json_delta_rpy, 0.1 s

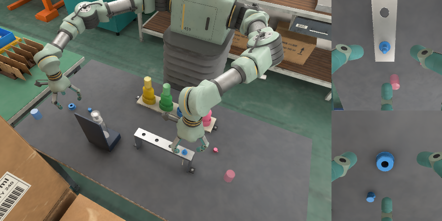R 600 -458 65, 0 0 -100, -100 -8 0, 90, tips 0 -53 147, 46 26 147, -46 27 147. L 634 185 186, 0 0 -100, -86 -50 0, 71, tips 0 44 146, 38 -22 147, -38 -22 146. Base. Camera 1012 274 861, -56 -26 -79, -44 90 1

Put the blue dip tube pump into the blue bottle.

{"left": {"position": {"x": 0.1, "y": 0.3, "z": -0.1}, "rotation": {"roll": -0.2, "pitch": 0.0, "yaw": 0.2}}}
